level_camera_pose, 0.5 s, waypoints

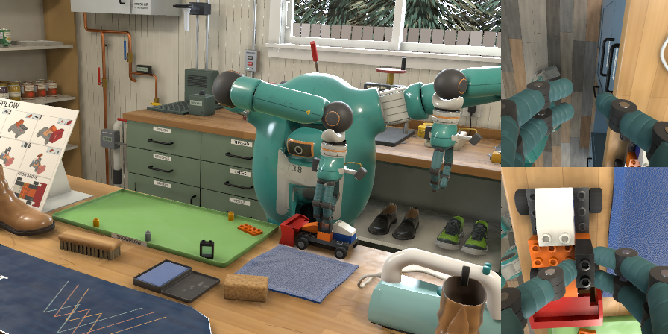R 196 449 1234, -4 100 -3, -46 -4 -88, 10, tips 0 -13 145, 12 14 146, -12 13 146. L 459 369 1268, 0 100 0, -50 0 -87, 18, tips 0 18 146, 12 -18 147, -12 -16 147. Base. Camera 541, 1 26 96, 100 -4 0
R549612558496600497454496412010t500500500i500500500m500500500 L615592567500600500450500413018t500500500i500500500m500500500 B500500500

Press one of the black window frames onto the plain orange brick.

R549612558496600497454496411014t500497500i500503500m500503500 L615592567500600500450500413019m500500499
